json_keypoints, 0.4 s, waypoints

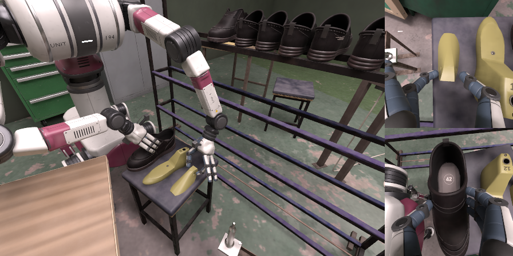R 384 96 557, -1 56 -83, 100 1 -1, 65, tips 0 -41 144, 23 40 147, 0 41 147, -23 44 147. L 613 162 505, 0 -59 -81, -100 -1 0, 41, tips 0 30 145, 23 -103 129, 0 -29 146, -23 -103 129. Camera 1006 -220 1120, -58 56 -59, 70 72 -1
{"right": {"points": [385.7, 29.2, 656.1, 342.1, 95.9, 557.0, 426.6, 96.5, 556.2], "thumb": [0.0, -40.8, 144.5], "index": [23.0, 40.0, 146.8], "middle": [0.0, 41.5, 146.8], "ring": [-23.0, 43.6, 146.7]}, "left": {"points": [612.7, 232.9, 602.1, 582.7, 162.2, 505.0, 643.6, 162.6, 504.9], "thumb": [0.0, 30.1, 145.0], "index": [23.0, -102.8, 128.9], "middle": [0.0, -28.5, 146.2], "ring": [-23.0, -102.7, 128.9]}}

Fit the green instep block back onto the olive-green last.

{"right": {"points": [385.3, 28.8, 656.8, 349.3, 95.7, 557.6, 418.7, 96.2, 557.0], "thumb": [0.0, 0.3, 132.0], "index": [23.0, 15.1, 141.3], "middle": [0.0, 16.4, 142.4], "ring": [-23.0, 19.1, 143.3]}, "left": {"points": [612.6, 232.8, 602.5, 589.0, 162.1, 505.4, 637.3, 162.5, 505.4], "thumb": [0.0, 22.4, 145.0], "index": [23.0, -102.1, 129.2], "middle": [0.0, -22.2, 146.2], "ring": [-23.0, -103.1, 128.8]}}
